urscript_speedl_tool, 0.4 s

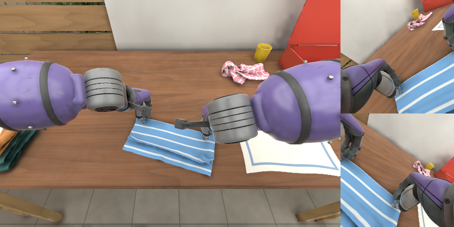R 104 397 271, 0 100 0, 19 0 98, 7, tips 15 36 125, 21 57 125, 4 58 125, -12 58 122. L -84 397 331, 0 100 0, -26 0 -97, 6, tips 15 -36 125, 21 -57 125, 4 -57 125, -13 -58 121. Base. Head 0 49. Camera 429, 0 75 66, 100 0 0

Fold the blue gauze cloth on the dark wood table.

speedl(in_tool([0.004, 0.010, 0.000, 0.00, 0.00, 0.00]), a=5) # right
rq_move(239) # right
set_thumb([0.000, 0.000, 0.000]) # right
set_index([0.000, 0.000, 0.000]) # right
set_middle([0.000, 0.000, 0.000]) # right
set_ring([0.000, 0.000, 0.000]) # right
speedl(in_tool([-0.002, -0.010, 0.000, 0.00, 0.00, 0.00]), a=5) # left
rq_move(241) # left
set_thumb([0.000, 0.000, 0.000]) # left
set_index([0.000, 0.000, 0.000]) # left
set_middle([0.000, 0.000, 0.000]) # left
set_ring([0.000, 0.000, 0.000]) # left
set_base([-0.008, -0.001, 0.000])
set_head([0.00, 0.00])
